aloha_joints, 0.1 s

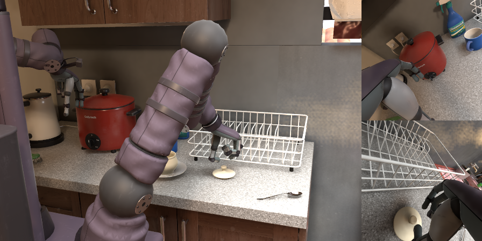R joints 18 17 21 130 -92 49 117, 567 -283 53, 0 0 -100, 70 -71 0, 20, tips 15 16 121, 15 67 123, 6 35 80, -9 32 70, -22 32 63. L joints -26 -17 -2 134 -54 52 64, 449 221 241, 0 0 -100, -97 -26 0, 106, tips 15 18 140, 24 -102 141, 6 -102 141, -9 -32 70, -22 -32 62. Torso joints 518. Camera -568 -571 545, 89 35 -28, 35 -93 -3
[-0.462, -0.298, -0.028, 2.334, -0.942, 0.902, 1.115, 0.93, 0.015, 0.018, 0.140, 0.024, -0.102, 0.141, 0.006, -0.102, 0.141, -0.009, -0.032, 0.070, -0.022, -0.032, 0.062, 0.307, 0.294, 0.368, 2.262, -1.606, 0.853, 2.045, 0.17, 0.015, 0.016, 0.121, 0.015, 0.067, 0.123, 0.006, 0.035, 0.080, -0.009, 0.032, 0.070, -0.022, 0.032, 0.063, 0.518]

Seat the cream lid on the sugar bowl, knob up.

[-0.462, -0.299, -0.028, 2.334, -0.943, 0.901, 1.116, 0.93, 0.015, 0.019, 0.140, 0.024, -0.102, 0.141, 0.006, -0.103, 0.141, -0.009, -0.032, 0.070, -0.022, -0.032, 0.062, 0.309, 0.303, 0.364, 2.266, -1.622, 0.851, 2.061, 0.18, 0.016, 0.017, 0.122, 0.015, 0.067, 0.123, 0.006, 0.035, 0.081, -0.009, 0.032, 0.070, -0.022, 0.032, 0.063, 0.518]
